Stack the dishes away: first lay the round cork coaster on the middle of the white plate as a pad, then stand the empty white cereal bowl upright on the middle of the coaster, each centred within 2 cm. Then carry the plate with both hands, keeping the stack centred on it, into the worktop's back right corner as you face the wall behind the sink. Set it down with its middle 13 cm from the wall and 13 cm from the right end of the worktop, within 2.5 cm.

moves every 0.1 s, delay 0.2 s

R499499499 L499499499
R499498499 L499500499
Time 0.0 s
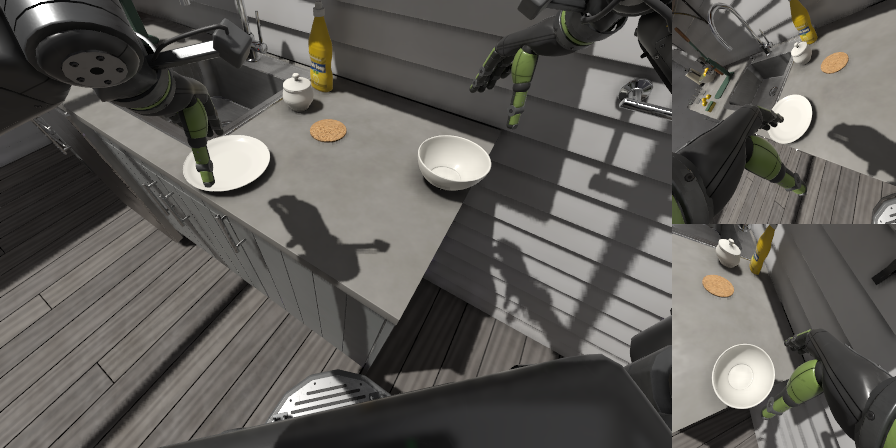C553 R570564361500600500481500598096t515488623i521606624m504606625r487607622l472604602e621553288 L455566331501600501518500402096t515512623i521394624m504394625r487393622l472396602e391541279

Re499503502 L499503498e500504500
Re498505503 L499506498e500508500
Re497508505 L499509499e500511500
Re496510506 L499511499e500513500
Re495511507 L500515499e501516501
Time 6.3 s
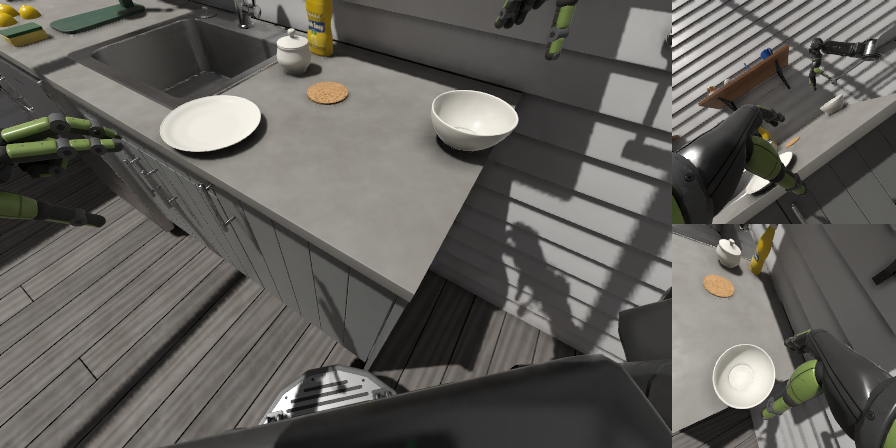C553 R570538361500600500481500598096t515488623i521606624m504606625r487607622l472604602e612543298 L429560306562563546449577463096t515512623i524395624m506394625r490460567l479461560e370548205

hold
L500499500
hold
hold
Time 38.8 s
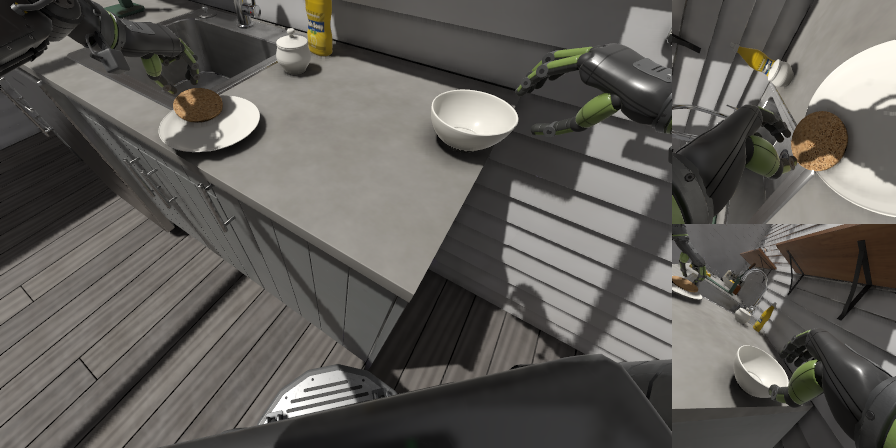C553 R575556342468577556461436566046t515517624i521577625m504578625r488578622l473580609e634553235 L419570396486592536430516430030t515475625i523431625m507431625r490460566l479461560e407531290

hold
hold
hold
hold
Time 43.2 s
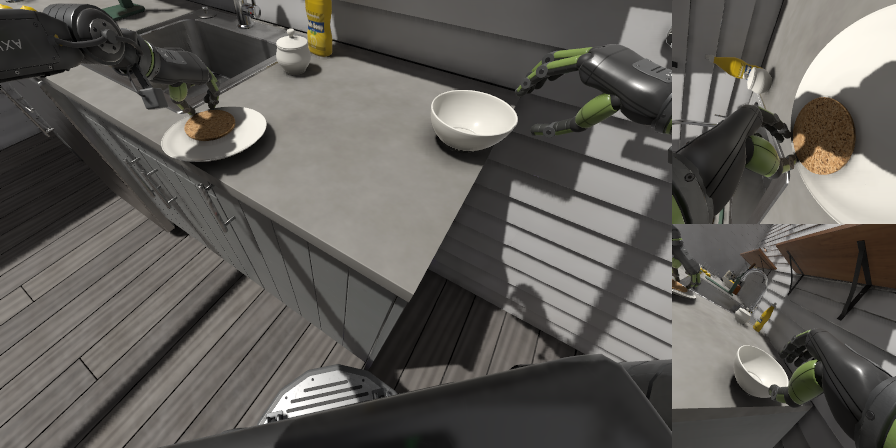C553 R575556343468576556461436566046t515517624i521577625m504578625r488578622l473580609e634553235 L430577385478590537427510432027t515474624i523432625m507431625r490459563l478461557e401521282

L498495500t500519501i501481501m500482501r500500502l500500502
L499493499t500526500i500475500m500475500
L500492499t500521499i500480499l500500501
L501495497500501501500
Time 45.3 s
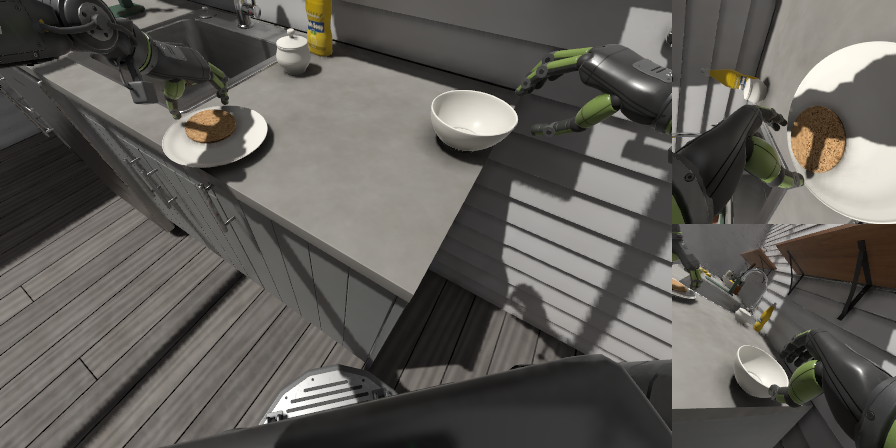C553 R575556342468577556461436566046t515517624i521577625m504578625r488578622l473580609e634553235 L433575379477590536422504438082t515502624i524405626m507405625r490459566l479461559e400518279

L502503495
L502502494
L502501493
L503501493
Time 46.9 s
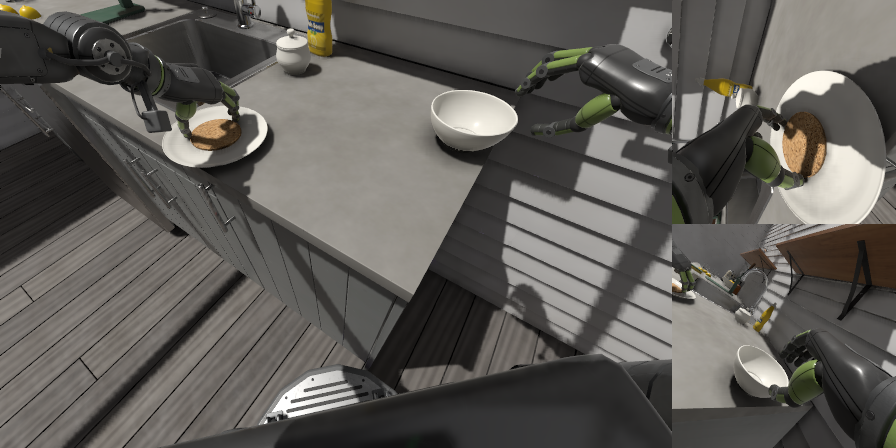C553 R575556342468577556461436566046t515517624i521577625m504578625r488578622l473580609e634553235 L439579370477590536421505439082t514502624i524405626m507405625r490459566l479461559e401511275

Lt501499500i499500500
Lt501500500
hold
hold
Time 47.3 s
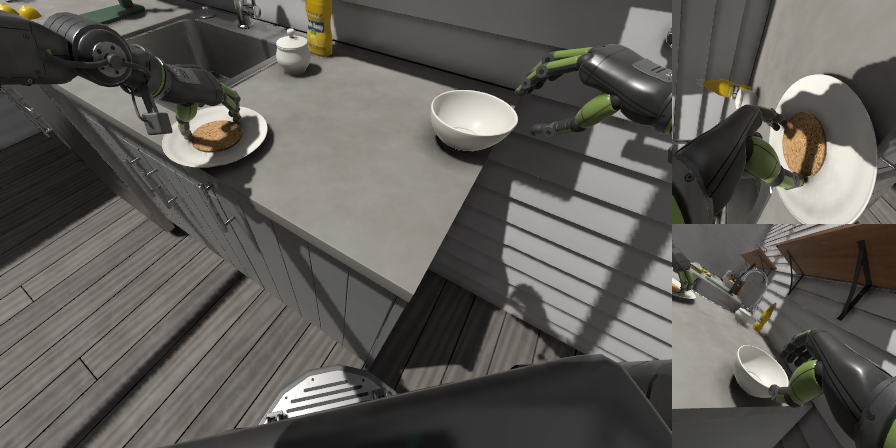C553 R575556342468577556461436566046t515517624i521577625m504578625r488578622l473580609e634553235 L440579369477590536421505439082t514502624i524404625m507405625r490459566l479461559e401511274

L500500498i501500500
L501500497
L501500496
L501500496
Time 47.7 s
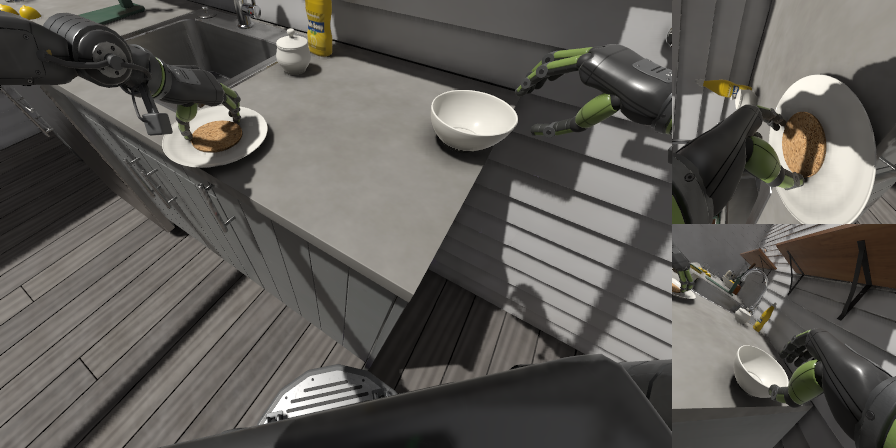C553 R575556342468577556461436566046t515517624i521577625m504578625r488578622l473580609e634553235 L440579369477590536421505439083t514502624i524404625m507405625r490459566l479461559e401510274

Lt502499501i500501500
hold
hold
hold
L499498500t502499500
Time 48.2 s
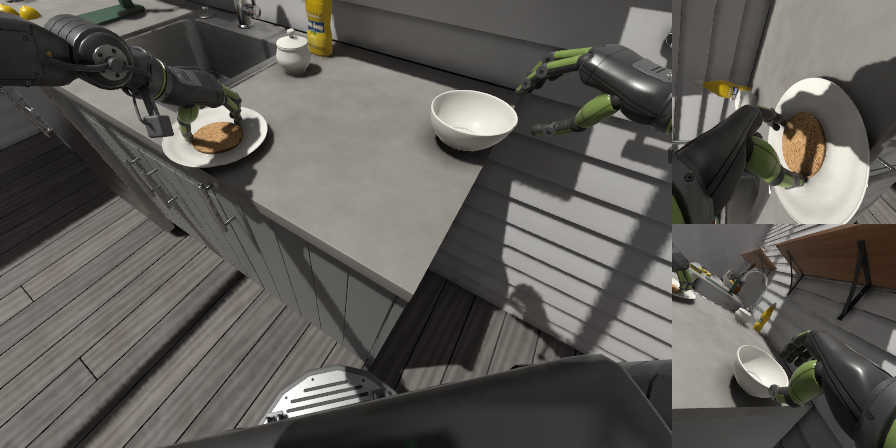C553 R575556342468577556461436566046t515517624i521577625m504578625r488578622l473580609e634553235 L441579368477590536421504439082t514502625i524405625m507405625r490459566l479461559e401510274

L498495500t501496500i500503500m500503500
L498489501t500493501i500504501m500504501r500500498l500500498
L497483501501501499500t500492500i500505500m500506500r500500497
L492482499501503497500t500492500i500505500m500506500l500500497
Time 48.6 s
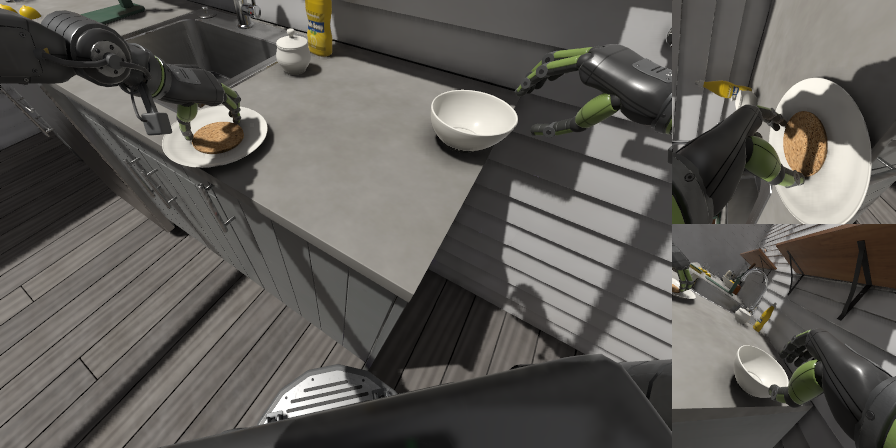C553 R575556342468577556461436566046t515517624i521577625m504578625r488578622l473580609e634553235 L441577368477590536421505439077t516498625i524407626m507407625r490459565l479461559e401509273

L487484498502505494500t500495499i500508500m500509500r500500502l501500502
L480489496504508491500t499493499i500511500m500512500
L475493494505511488500t499492499i500511500m500512500
L472495493506512486500t500490500i500511500m500512500
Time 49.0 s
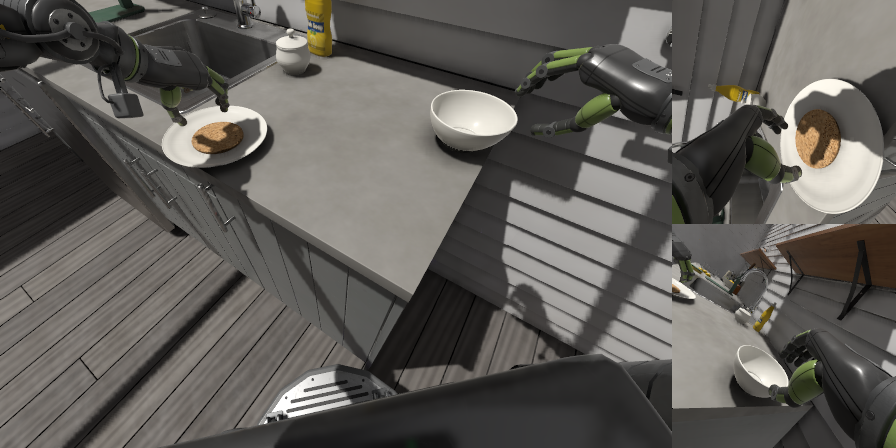C553 R575556342468576556461436566046t515517624i521577625m504578625r488578622l473580609e634553235 L436570368487590541417513446059t515490625i524416626m507417625r490460565l479461559e391517269

L472496494506512486500t500490500i500512500m500512500
L473496494506512487500t500490500i500513500m500512500
L474496494506512487500t500490500i500512500m500507500
L474496494506512486500t500490500i500507500m500506500
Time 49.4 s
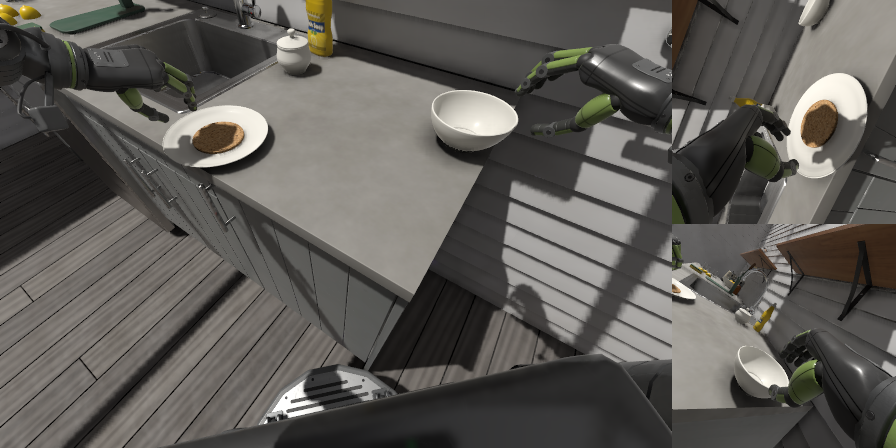C553 R575556343468577556461436566046t515517624i521577625m504578625r488578622l473580609e634553235 L425568365514586549414535463032t515478624i524431626m507432626r490459566l479461560e380536263

L473496494506512486500t501489498i499508498m499507498r500500499l500500499
L473496495506512487500t503473489i498516494m499517493r500500497l500500497
L474496495506512487500t500496499i500503499m500503499r500501500l500500499
L475497495505512487500t501488496i499505498m500505498r500500499l500500499
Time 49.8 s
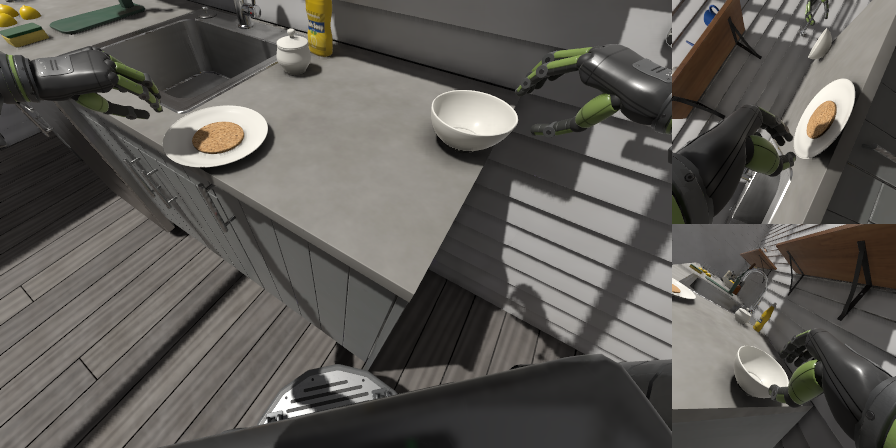C553 R575556343468577556461436566046t515517624i521577625m504578625r488578622l473580609e634553235 L414566363540576551418555483005t516463622i523443624m506442623r490459565l479461559e379547264

L477497496504511488500t499512505i501492503m500491504r500500502l500500502
L483497497503508491500
L490498497502506494500
L496499498501503497500
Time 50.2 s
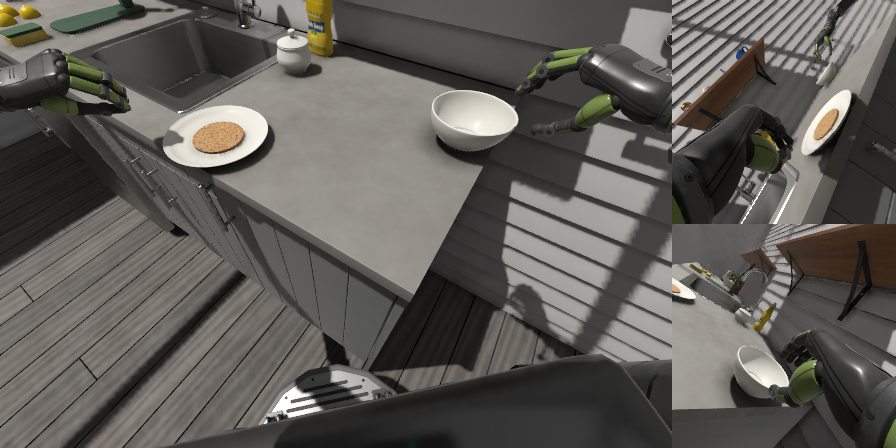C553 R575556342468577556461436566046t515517624i521577625m504578625r488578622l473580609e634553235 L405564361560563549428569500008t516464623i524441625m506440624r490460566l479461559e385552273

hold
hold
R498502500
R496505502
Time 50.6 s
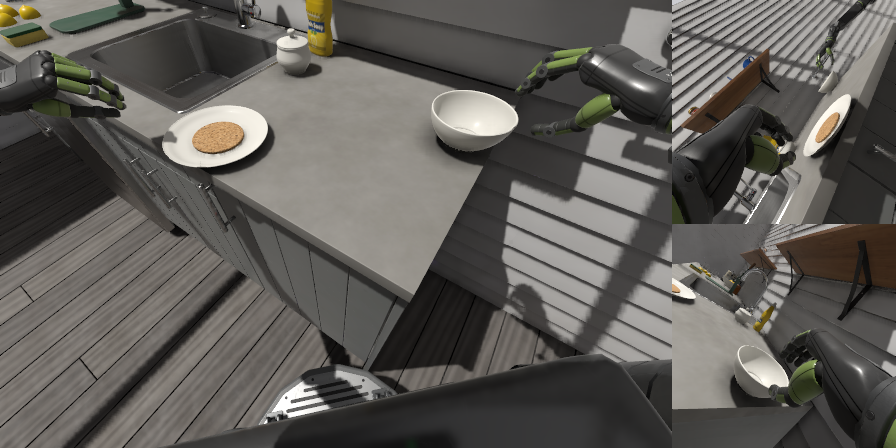C553 R575556342468577556461436566046t515517624i521577625m504578625r488578622l473580609e634553235 L404564360563561548430571502015t515468624i524439626m506438625r490460566l479461560e387553276

R494511504500499500500
R492517506
R492521507
R493523506
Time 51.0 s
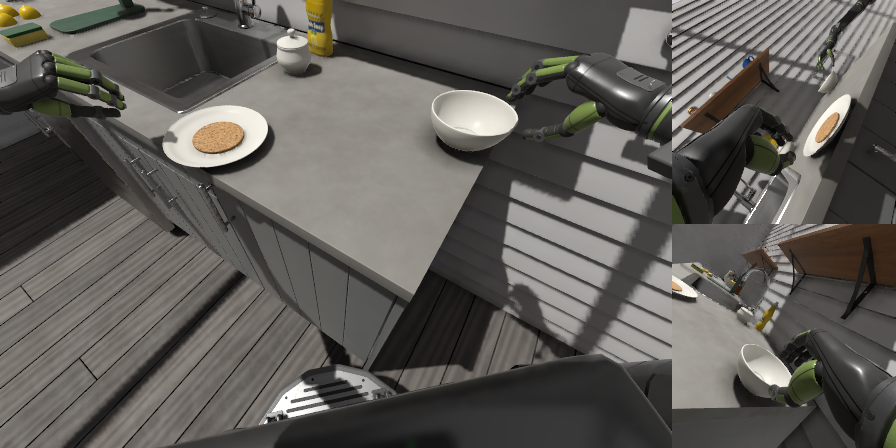C553 R573561344468577556461436566046t515517624i521577625m504578625r488578622l473580609e634552237 L404564360563561548430571502015t515468624i524439626m506438625r490460566l479461560e387553276

R495523504
R497521502
R498516502
R499512501
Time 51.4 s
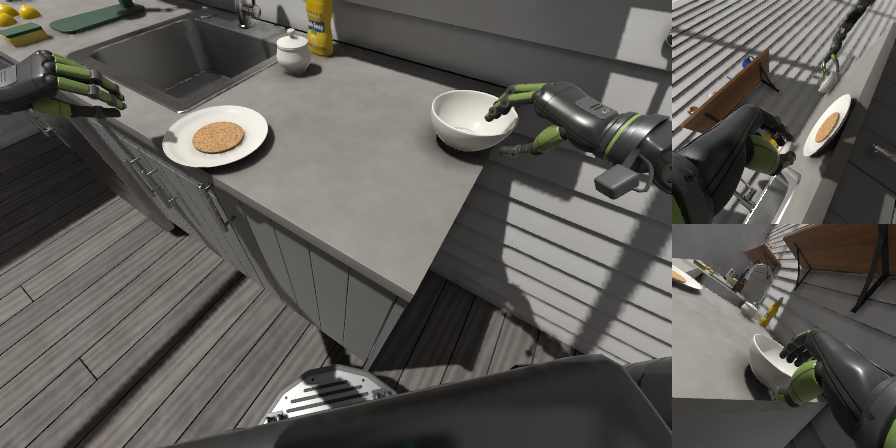C553 R570571347468576556461436566046t515517624i521577625m504578625r488578622l473580609e634551239 L404564360563561548430571502015t515468624i524439626m506438625r490460566l479461560e387553275

R500508500
R500505500
hold
hold
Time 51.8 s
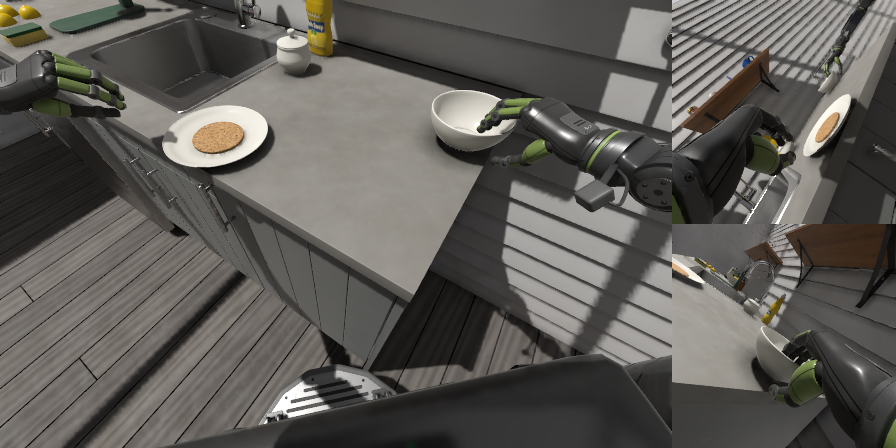C553 R570576347468577556461436566046t515517624i521577625m504578625r488578622l473580609e634551240 L404564360563561548430571502015t515468624i524439626m506438625r490460566l479461560e387553275

hold
hold
hold
R500498498
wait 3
